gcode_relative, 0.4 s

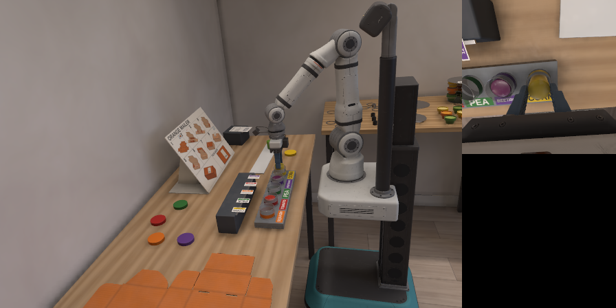R 330 117 81, 0 0 -100, 2 -100 0, 39. Base. Camera 47 1439 730, 32 -86 -39, -95 -29 -13

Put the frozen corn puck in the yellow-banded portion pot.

G91 G1 X0.1 Y-0.2 Z-5.4 A0.0 B0.0 C0.0 S53.8
